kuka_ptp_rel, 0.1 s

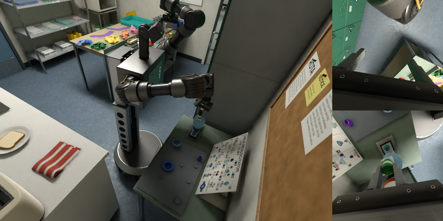R joints 113 -1 -111 95 -66 20 115, 489 -4 993, 1 0 -100, -94 34 -1, 27. L joints 140 -11 16 126 83 81 -161, 71 379 1361, -5 15 -99, -99 -12 4, 110. Torso joints 728. Base. Camera 484 -893 1807, -19 69 -69, 93 35 9

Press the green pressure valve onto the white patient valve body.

R: PTP_REL {A1 0.79, A2 0.22, A3 0.62, A4 0.43, A5 -0.46, A6 0.56, A7 0.25}
R: GRIP(1.2)
L: PTP_REL {A1 0.12, A2 0.19, A3 -0.41, A4 0.01, A5 -0.32, A6 0.07, A7 -0.77}
